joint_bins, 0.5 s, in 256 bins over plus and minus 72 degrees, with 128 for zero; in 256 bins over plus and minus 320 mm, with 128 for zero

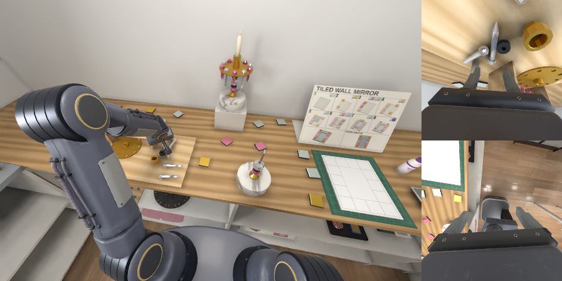R joints -3 -32 -27 87 -35 110 41, 118 -484 1192, 0 0 -100, -98 -21 0, 110. L joints -10 28 -21 109 -61 25 -103, 520 330 912, 41 28 -87, -57 82 0, 52. Torso joints 493. Base. Head 8 49. Camera 48 10 1504, 65 9 -75, 14 -99 0

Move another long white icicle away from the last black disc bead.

128 128 128 128 128 128 128 255 127 128 128 128 128 128 129 65 128 128 128 128 128 128
